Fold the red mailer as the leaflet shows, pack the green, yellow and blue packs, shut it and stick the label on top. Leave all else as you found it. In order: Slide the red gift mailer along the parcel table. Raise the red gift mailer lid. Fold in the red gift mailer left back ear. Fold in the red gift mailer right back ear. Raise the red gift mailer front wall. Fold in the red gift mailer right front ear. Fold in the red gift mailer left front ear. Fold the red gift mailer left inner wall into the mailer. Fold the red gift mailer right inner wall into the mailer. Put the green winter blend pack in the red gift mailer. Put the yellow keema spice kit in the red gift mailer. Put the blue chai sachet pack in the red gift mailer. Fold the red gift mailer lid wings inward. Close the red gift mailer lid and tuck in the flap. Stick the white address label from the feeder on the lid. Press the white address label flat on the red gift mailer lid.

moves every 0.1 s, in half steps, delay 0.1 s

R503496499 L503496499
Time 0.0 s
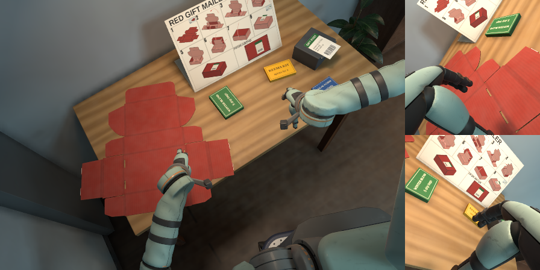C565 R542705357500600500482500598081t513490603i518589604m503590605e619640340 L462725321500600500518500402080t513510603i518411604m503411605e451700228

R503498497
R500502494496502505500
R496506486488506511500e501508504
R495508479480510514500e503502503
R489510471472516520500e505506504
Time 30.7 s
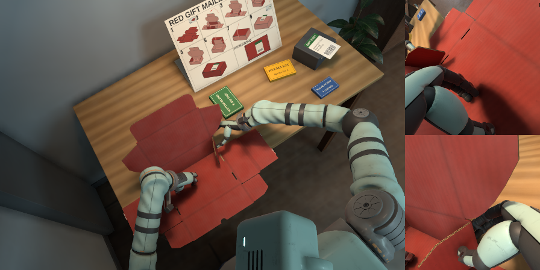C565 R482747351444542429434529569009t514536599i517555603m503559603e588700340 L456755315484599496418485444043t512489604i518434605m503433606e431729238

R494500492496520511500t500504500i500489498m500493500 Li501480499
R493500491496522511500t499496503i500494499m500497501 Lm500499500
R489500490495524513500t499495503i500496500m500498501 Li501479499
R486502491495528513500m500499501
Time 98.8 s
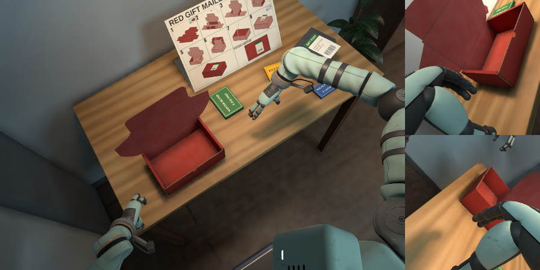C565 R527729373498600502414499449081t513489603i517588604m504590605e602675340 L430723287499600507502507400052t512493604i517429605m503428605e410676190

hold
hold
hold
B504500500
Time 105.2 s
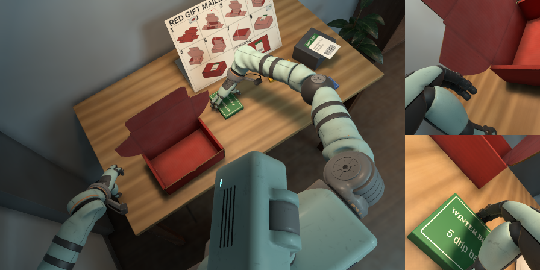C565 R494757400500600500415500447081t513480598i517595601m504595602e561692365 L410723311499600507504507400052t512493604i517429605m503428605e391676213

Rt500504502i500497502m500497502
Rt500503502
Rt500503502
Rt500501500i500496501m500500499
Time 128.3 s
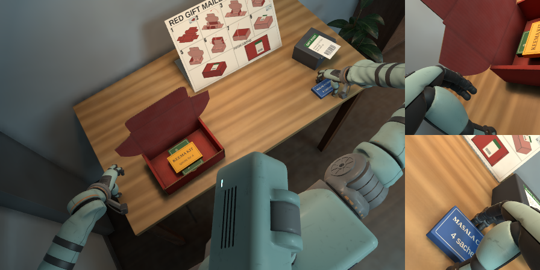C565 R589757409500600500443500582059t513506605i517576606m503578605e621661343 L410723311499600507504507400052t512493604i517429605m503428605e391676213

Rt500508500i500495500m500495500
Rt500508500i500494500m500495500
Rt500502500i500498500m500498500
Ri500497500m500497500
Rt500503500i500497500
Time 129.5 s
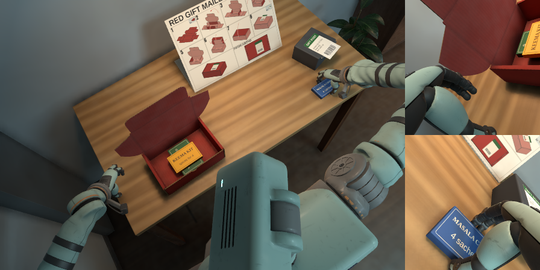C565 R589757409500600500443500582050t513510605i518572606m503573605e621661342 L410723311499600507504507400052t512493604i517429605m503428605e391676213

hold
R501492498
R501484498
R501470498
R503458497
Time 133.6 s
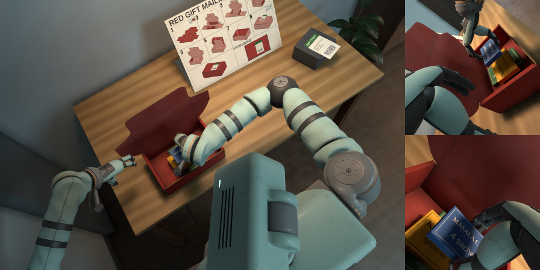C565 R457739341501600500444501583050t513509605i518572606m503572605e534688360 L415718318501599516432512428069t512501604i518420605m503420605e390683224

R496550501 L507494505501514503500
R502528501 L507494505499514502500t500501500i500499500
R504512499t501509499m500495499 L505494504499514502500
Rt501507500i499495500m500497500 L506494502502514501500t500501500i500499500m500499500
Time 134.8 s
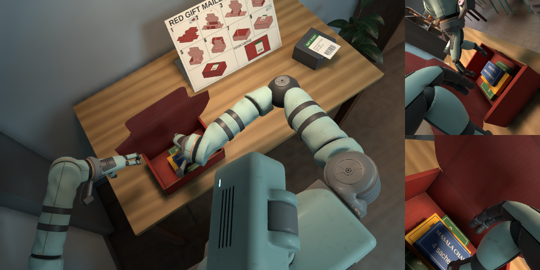C565 R460730340499600502431498573061t513504605i517577606m503577605e540684363 L417716321503598518412511454075t512505604i518416605m503417605e390686233

R533466516506446502500t500494500i500505500m500504500 L507494505501514503500
R532472518505444504500t500496500m500503500 L507494505501514503500t500501500m500499500
R529474519505444504500 L505494504501514503500
R529476521506444502500t500497500m500503500 L505494504502514501500t500501500i500499500m500499500
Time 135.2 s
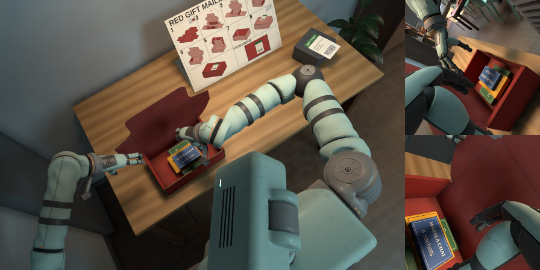C565 R467723345495600505406493533072t513497605i518582606m503581605e556682367 L418715322504598519407510465077t513506604i518416605m503416605e391686237

R526480522506446502500 L506494502502514501500m500499500
R525482526505446504500t500498500i500501500m500502500 L506494502501514503500t500501500i500499500m500498500
R524484529505444504500 L505494504501514503500m500499500
R522486529506444502500t500498500i500502500m500502500 L505494504500514500500t500501500i500499500m500499500
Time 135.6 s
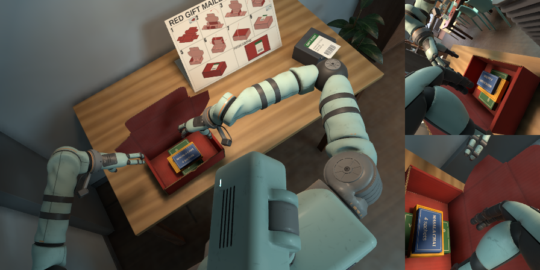C565 R472720351490599506401491492076t513495605i518583606m503583606e570678368 L418715323505598519403509476080t513507604i518414605m503414605e391686240

R522486529508444503500 L503494503501514503500
R522486529507444505500i500502500m500502500 L505494504501514503500t500501500m500499500
R522486529505444504500 L505494504502514501500
R522486529506444502500t500499500m500502500 L505494504502514501500m500499500
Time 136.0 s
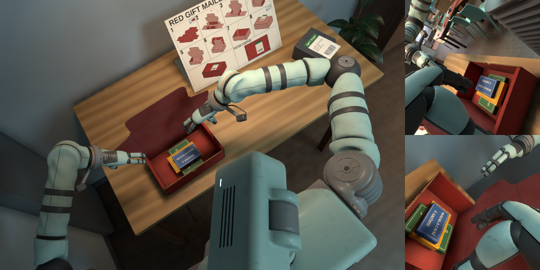C565 R475718357485599506411489456079t513493604i518585606m503585606e575677368 L419714324506598520401509486080t512508604i518413605m503414605e392686244

R522486529508444503500 L503494503501514503500i500499500m500499500
R522486529508444503500t500498500i500503499m500502500 L504494501501514503500t500501500m500498500
R522486527506444502500 L506494502501514503500m500499500
R520486526506444502500t500498500i500504499m500502500 L505494504502514501500i500498499m500499500
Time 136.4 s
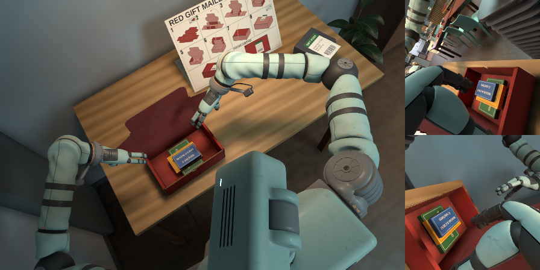C565 R480715364481598503437491423081t513492604i518585606m503587606e572679368 L420714325507598520400507496080t512509604i518413605m503412605e392685248

R520486528508444503500 L505494504502514501500
R520486528508448503500 L504494501501512503500
R512490515504468501500 L503494499499508502500
L503496499i500497499
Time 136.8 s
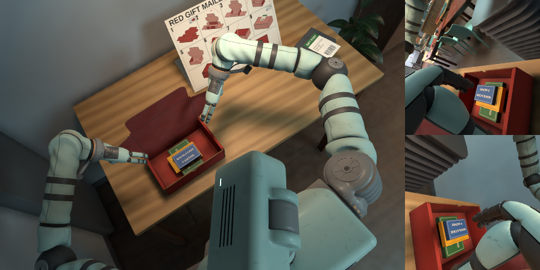C565 R483713369478598500468493406081t513491604i518588605m503589606e566678368 L420713326508598520400507505080t512509604i518415605m503412605e393685250

hold
hold
hold
R503498499
R504498499
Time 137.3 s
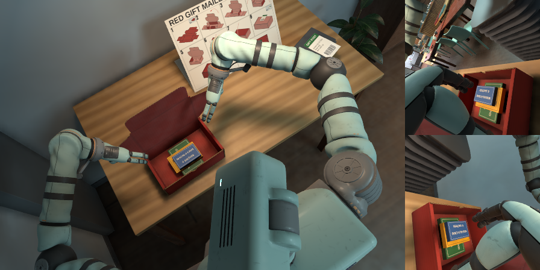C565 R483713369479598500468493405081t513491604i518588605m503589606e565678368 L420713326508598519400507505080t512509604i518414605m503412605e393685251

R504498499
hold
hold
hold
hold
Rt500499500
Ri500501500m500501500
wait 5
R486498523 L485498524
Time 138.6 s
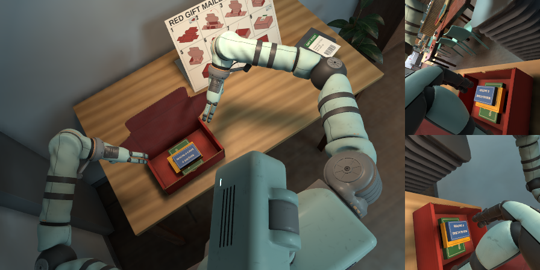C565 R484713369479598500468493406081t513490603i518588605m503589606e566678368 L420713326508598519400507505080t512509604i518414605m503412605e393685251

R471496545t500502501i500498501m500497500 L471498547t500498500i500501500m500502500
R472498539499502502500 L475498542501496496500
R479496522496504505500i500497501 L486494527504494495500t500497501i500501500m500503500
R487492508495504507500t500504501m501500500 L497492516504494495500t500495501m500501500
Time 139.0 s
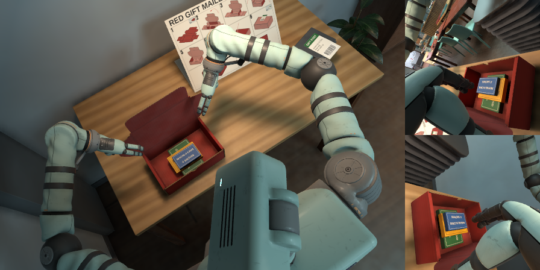C565 R478713377478598499467491406081t513491604i518586605m503587606e557678368 L415713334510598520400509504079t512507604i518417606m503414605e396684258

R492492499495506507500t500514503i500492502m500497500 L503492510505494493500t500488502i500501500m500503500
R494494498496506505500t500504500i500497500m500496500 L506492506505494493500t500497500i500499499m500504500
R492494499495506507500t500502499 L506494506505494493500t500498499i500498498m500505500
R492494499494506506500t499494499i500500499m500496500e493516495 L504494508505494493500t500501499i500496498m500504500
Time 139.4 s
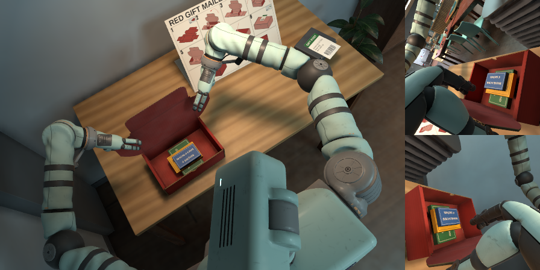C565 R475712377472596496463485408071t513499605i518581606m503583606e557679368 L416712337514596524401515499068t513500605i517421607m503418605e396685259

R492496497494506506500i500498499m500496499e493520495 L504494506505494493500t500497499i500499498m500505500
R493494495494506506500i500497500m500496500e495516496 L507494505505494493500t500497500i500500499m500502500
R495494496494506506500i500496500m500495500 L507496505503494492500t500487500i500502500m500504500
R495494496495506507500i500496500m500495500 L506494506503494491500t500497500i500497499
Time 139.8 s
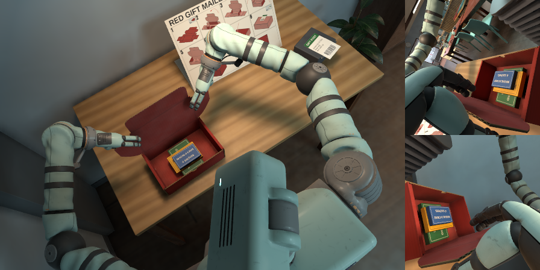C565 R473711377469595493460480410072t512494605i518578606m503579605e557682367 L417711339518595527402520496063t513497604i517421606m503422605e396687259

R495496496495510507500m500496500e501520496 L505494504505492493500i500500499m500504500
R500496489498526506500t500509502i500497500 L510496497505474498500m500502500
R504496482501544504500t501520502i500490500m500495500e556530497 L517498489504456499500t500503500i500503499
R507496479503552503500t500503500i501500500m501500500 L518496485504448501500i500504500
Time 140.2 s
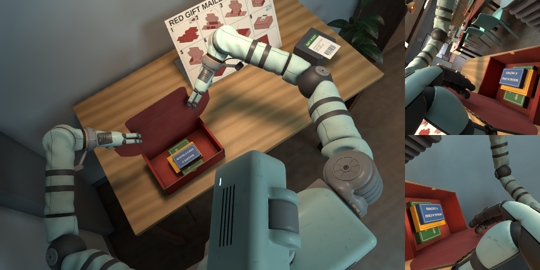C565 R472711376463593498444476421059t512502606i517572606m503574605e564687366 L418711339515593533406524477058t512495604i517422605m504426605e395690251

R506496477502554501500t501500499i500503500m500501500 L519496488504446501500t500497500i500501500m500501500
R504496478500554500500t501506500i500495500m500497500 L520496490502446501500t501497500
R499498478500554500500t502524499i499484498m499492499 L522496493500446500500t501499500i501500500m499499500
R494498475498554499500t503529498i499481498m499491499 L527498497499446497500t502502500i500501500m499498500
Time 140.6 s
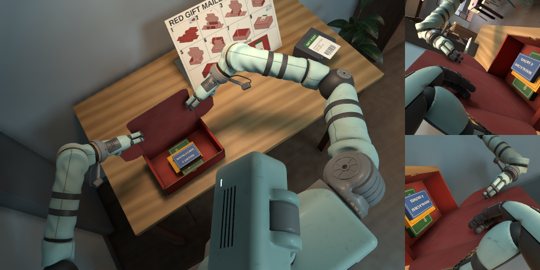C565 R473711371466593514417477449046t511509606i517565605m504571605e576687366 L422711337499593537422523441057t511495604i518424605m504427605e392690239

R489496471498550499500t503521497i500490498m499494499 L532498501497450497500t502503500i500499500m499496500
R483496469496544499500t502505499i500502501m500501500 L537496504497456497500t502503500i500499500m499495500
R478496467496534499500t501498499m500498500 L537496509497464497500t502502501m499495501
R475496470498524499500t501488500i501512501m500503501 L535496515498476499500t502502501i500499500m500497500
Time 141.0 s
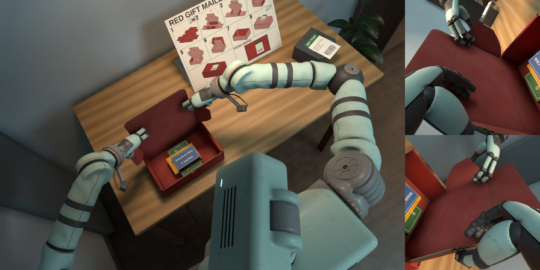C565 R470711366472594521405477477027t511522605i517558605m504565604e576683366 L428711338490594534444523420064t511500604i518423605m503423605e391687240

R473496476499514497500t502482499i501515500m500510501 L530496517498488499500t503500501m500498500
R482498485499506497500t503479499i500516500m499517501 L519498511498494499500i500499500
R497498497500500500500t505496500i500499500m499504501 L504498501500498500500t502499500m500499500
R520498516502490501500t505498500i500499500m499504500 L483498488502506501500t501487501i500507500m500505500
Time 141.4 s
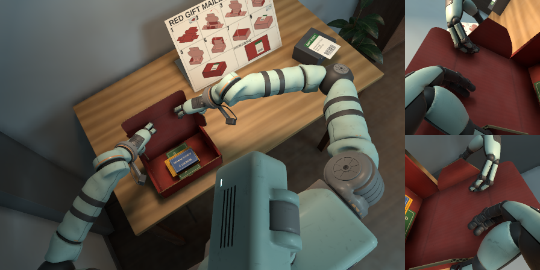C565 R466711362475594522404478485062t511500604i518574605m504575606e571684367 L433711340488594531451522416068t512503604i518422605m503422605e392688244

R536496532504478501500t503500500i500501500 L465498479502516501500t501476501i500515500m500509500
R536484536503466503500t500504500i500501500m500499499 L460496482503530503500t502466498i499521499m500512499
R529470533503460503500t499507501i500498500 L462488487503540503500m500508499
R523444525501466504500t499506501i500498500 L472464490504536501500t500515499i500488500m500495500
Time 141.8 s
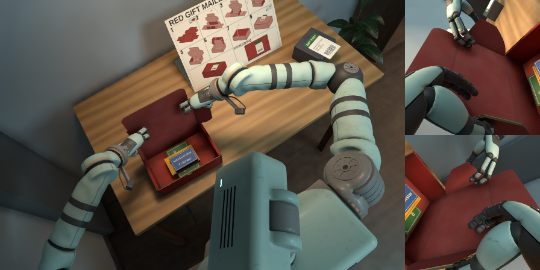C565 R472709368469593519409477466058t513503604i518572606m503575605e579681366 L426711337492593535437523425029t513478605i517440605m503432605e391685237

R521424512494478504500t500501500i500501500 L481442489504526501500t499515500i501494501m500503501
R522432499482502504500i500503500 L479438480502520501500t499521499i501491500m500499501
R518450491468526506500t500500499i500501500m500499501 L470446470500516500500t500511499i500493499m500495500
R517462489459538507500t500502500i500497500m500499500 L462470463500510500500t500506500
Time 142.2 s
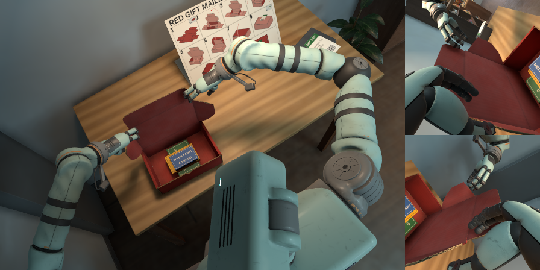C565 R477694370464593506411468467054t513506605i518573606m503573605e583675366 L419698333500593538423524440052t513495604i518430605m503430605e389680235

R514470490459542509500i500499500m500498500 L460494463i500495500
R509476493459542507500t500505500i500498500 L474500476
R504478495459540507500t500510500i500495500m500496500 L490498492
R498480499459540509500t500501500i500499500m500499500
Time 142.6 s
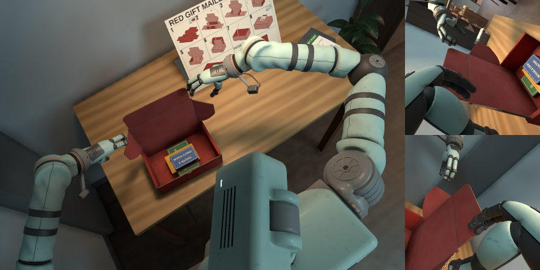C565 R478689368459591491409459502049t513510605i518570606m504572605e590671364 L413698328500593538422524442059t513497605i518425605m503425605e389679230

R495482502459542509500t500506500i500495500m500496500
R495480502461542508500t500497500i500501500m500498500
R494480500461540508500t500498500i500499500m500498500
R494482500459540507500m500499500
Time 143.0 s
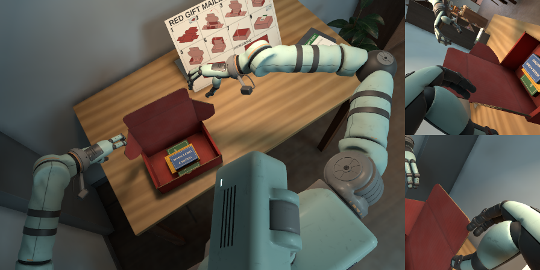C565 R477686368449583479419460542042t513513605i518567606m504568605e592667363 L413698328500593537422524442059t513497605i518425605m503425605e389679230

R494480500459542509500t500501500i500498500m500498500
R494480500459542509500t500505500i500497500m500499500 L503498499
R494484500461540508500t500501500i500499500m500499500
R496488499475524504500m500499500
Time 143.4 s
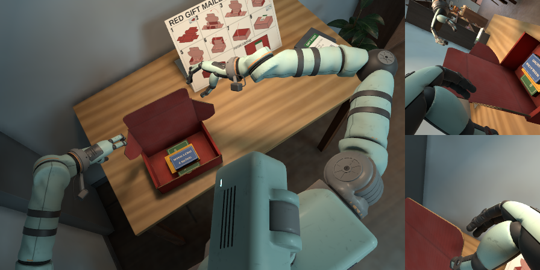C565 R475682369436572473439474575039t513514605i518565606m504567605e590668364 L413698328500593537422524442059t513497605i518425605m503425605e389679230

R501494498491508501500
hold
hold
R484498503496510499500t500502500i500498500m500497500
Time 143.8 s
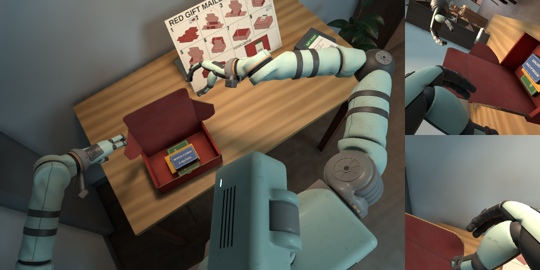C565 R474681369433569472445480581040t513513605i518566606m504566605e590668364 L413698328500593537422524442059t513497605i518425605m503425605e389679230

R468502508495520496500t500504500i500496500m500499500
R468506506497518497500t500502500i500497500m500498500
R477508498498510499500t500503500i500498500
R483512494t500509498i500494498m500496499
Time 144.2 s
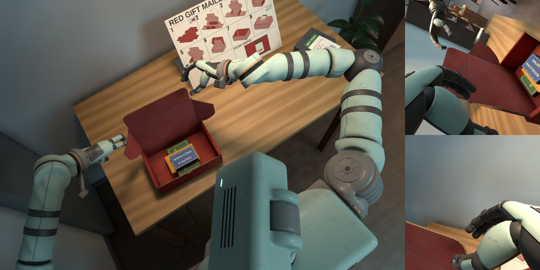C565 R468682370432570478454483587035t513515605i518563606m504564605e582670366 L413698328500593537422524442059t513497605i518425605m503425605e389679230

R487514493t500505500i500494500m500496500
R487514493t500504500m500496500
R486512493t500502501i500497501m500496501
R486512493t500503500i500497500m500496500
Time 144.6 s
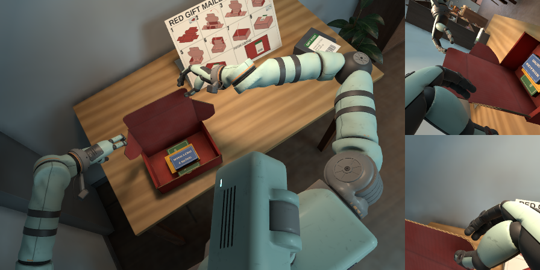C565 R464686369432570478455483588023t513522604i518556606m504559605e578673367 L413698328500593537422524442059t513497605i518425605m503425605e389679230

R486514493t500504500i500495500m500495500
R487514493t500504500m500495500
R489512494t500502499i500498499m500499499
R494506494t500509498i500493498m500497499
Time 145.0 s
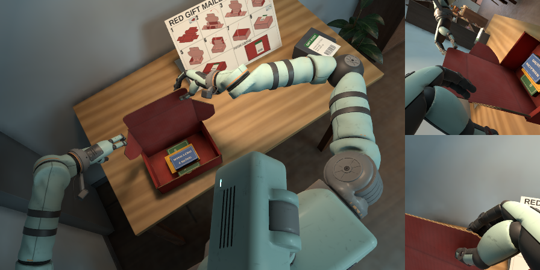C565 R461689368432570478455483587015t513526605i518552606m504554605e574676368 L413698328500593537422524442059t513497605i518425605m503425605e389679230

Rt499503500i500498500m500496500
Rt500505499i500496499m500498500
Rt501511496i499492497m500496499
Rt500499500i500501500m499500500
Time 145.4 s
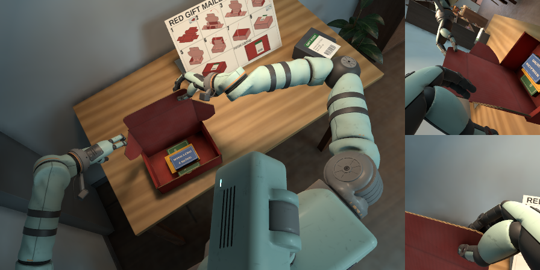C565 R460690368432570478455483587003t513533603i517546604m504551604e574677368 L413698328500593538422524442059t513497605i518425605m503425605e389679230

Rt500504499i500498500m500498500
Rt501511496i500492497m500496499
Rt502516494i500489496m500495498
Rm500496498
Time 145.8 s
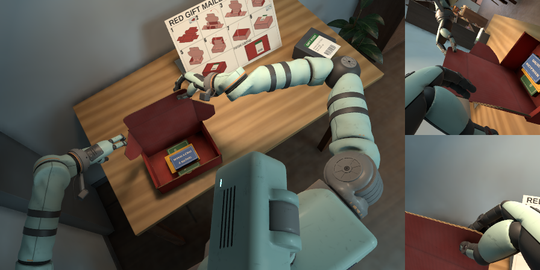C565 R460690368432570478455483588000t514535602i518546604m503547603e574677368 L413698328500593537422524442059t513497605i518425605m503425605e389679230

Rt501514494i499488495m500497499
R503496499t501514494m500497499
R503496497504500501500i498487495
R509500486520500509500t501515494m501497499
R516504472538500520500
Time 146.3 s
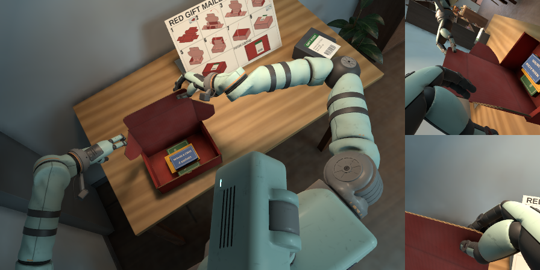C565 R461690367430569483455476586000t514536603i517546605m503546603e575679367 L413698328500593538422524442059t513497605i518425605m503425605e389679230

R520508467545500524500i499486494m500496499
R518514466546500525500
R517522470546500525500i500484493
R516526474546500525500e520584467
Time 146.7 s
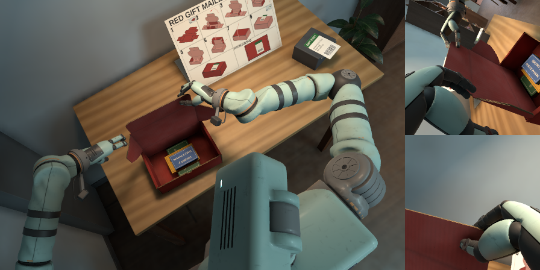C565 R464692361419559502462445574000t515538602i514548605m503546604e579695363 L413698328500593538422524442059t513497605i518425605m503425605e389679230

R512532477546500525500t497511495i503483493m501495498e520580462
R509540480546500525500i503484493m501495497e518582453
R507546487546500525500t497511495i503485494m501496498e516584448
R502552494545500524500t498507496i503487495m500496498e510580446
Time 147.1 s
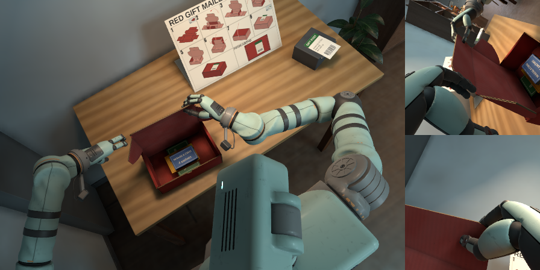C565 R467696356410538520475416549000t518542601i513549605m504547605e583711354 L413698328500593538422524442059t513497605i518425605m503425605e389679230

R498556499545500524500t499501500i501495499m500497499e503568450
R497556501545500522500t499498501i499497499m500496499e495550460
R496554505545500522500e485530478
R496548505543500522500e472514494
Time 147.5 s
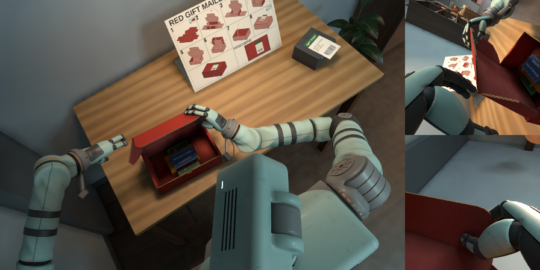C565 R466706357405510530494401513000t518541601i514553606m503550606e582722346 L413698328500593537422524442059t513497605i518425605m503425605e389679230

R497532501527498514500i500495499
R498514499506498502500t499495501i500494499m500500499
R499490497481500489500t499492501i500493497m500503498
R501470496460502480500t499494501i500490497m500500498
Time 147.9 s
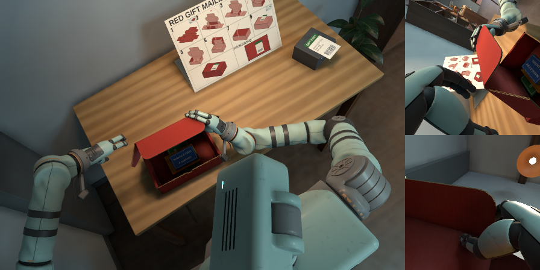C565 R466708357405503530498400504002t518540601i512559607m503549605e582722346 L413698328500593538422524442059t513497605i518425605m503425605e389679230

R504458495453500477500t498489501i501496497m500507499e515502493
R505452493453498477500t496489502i502498498m500505501e505480515
R505450498455500478500t496485502i503507499m500509501e499456538
R510452501455500476500t497492502i503506500m500504501
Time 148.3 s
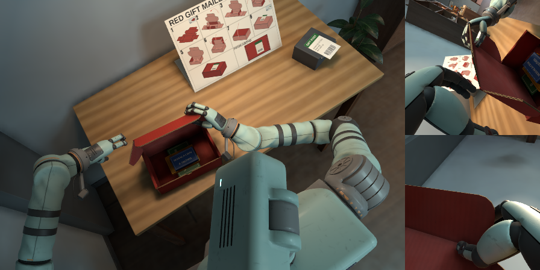C565 R467699357408532524480411541017t515525603i515553603m503556605e584718349 L413698328500593538422524442059t513497605i518425605m503425605e389679230

R529456502465500479500t498490501i503511502m500508501
R549458500479498486500t499496501i502505502m500503501
R557464507497490490500t499492500i501508501m500507500
R555474519513480494500t499498500i500501500m500502500 L503496499501500498500t500503500i500497500m500497500
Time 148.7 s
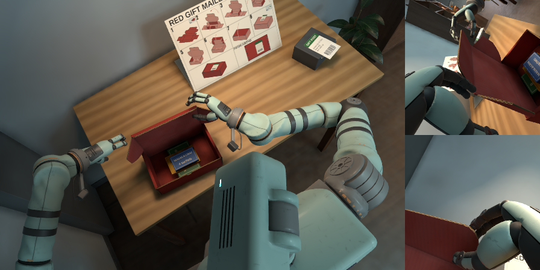C565 R474692357412545515470422555032t513517605i517562605m503562606e593703355 L413698328500593538422524442059t513497605i518425605m503425605e389679230

R541488534527472495500t499494500i500506500m500506500 L500502506510502484500
R527502543536466494500t500498500i500501500m500502500 L498508516519502469500
R514514543538462494500t500493500i500507500m500506500 L493512521522502461500t500504500i500496500m500496500
R508522539539462492500t500498500i500502500m500501500 L491514520525502460500t500503500i500497500
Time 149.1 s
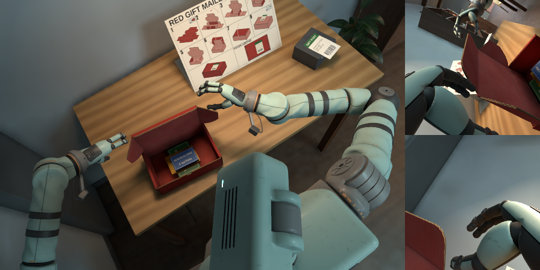C565 R482691365412547506456415528042t513512605i518567605m503567605e604697352 L413699331515588546427541445064t513499605i518422605m503422605e391689230

R503532535537462492500t500493500i500506500m500506500 L494514517525502460500t500506500i500494500m500494500
R496538530537462492500t500498500i500502500m500502500 L498512518525502460500t500503500i500497500m500497500
R491540525536464494500t500493500i500507500m500507500 L497512520525502460500t500506499i500494499m500494500e545590535
R488536521534466495500t500489500i500511500m500511500 L498512518521502463500t500504499m500495500e553588542
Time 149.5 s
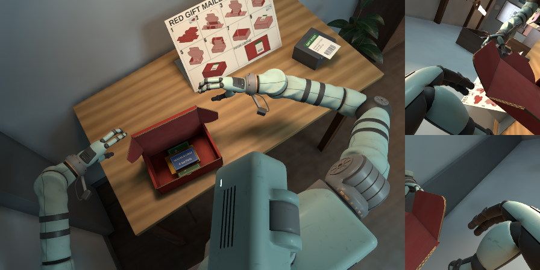C565 R482699372415553496448415489052t513507605i518572605m503572605e596706352 L413702336541569560444571457076t513505605i518416606m503417605e398707235

R492522510520478497500t500485499i500512500m500515500 L500508511512500477500e534554529
R498504499507492498500 L501502503505500493500
Ri500505499
hold
